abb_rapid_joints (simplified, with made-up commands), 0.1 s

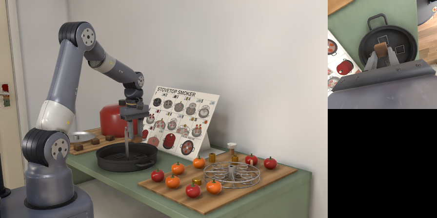R joints -17 31 85 0 63 -69, 491 133 131, 0 0 -100, -100 6 0, 32. Torso joints 512. Base. Camera -413 -1142 562, 62 75 -20, 77 -64 -3
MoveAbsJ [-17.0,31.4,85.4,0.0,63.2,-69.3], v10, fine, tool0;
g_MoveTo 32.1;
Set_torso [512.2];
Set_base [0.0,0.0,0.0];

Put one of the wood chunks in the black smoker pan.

MoveAbsJ [-17.0,35.0,87.9,0.0,57.0,-69.2], v300, fine, tool0;
g_MoveTo 26.1;
Set_base [0.1,-0.2,0.0];
